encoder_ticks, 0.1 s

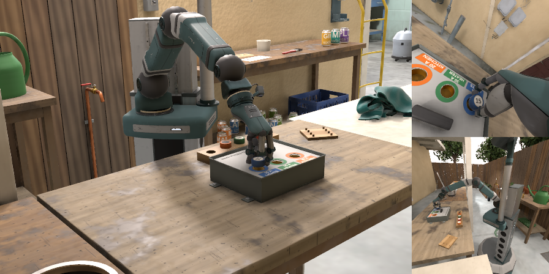R joints -37 42 70 31 -1, 618 443 81, 1 -1 -100, 78 62 1, 8, tips 0 30 125, 30 61 126, 6 45 69. Torso joints 491. Base. Camera 1771 571 511, -93 -21 -30, -21 98 -3
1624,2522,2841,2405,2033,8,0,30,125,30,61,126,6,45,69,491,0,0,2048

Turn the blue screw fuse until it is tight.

1625,2521,2843,2405,2031,0,13,37,123,22,54,122,6,45,68,491,0,0,2048
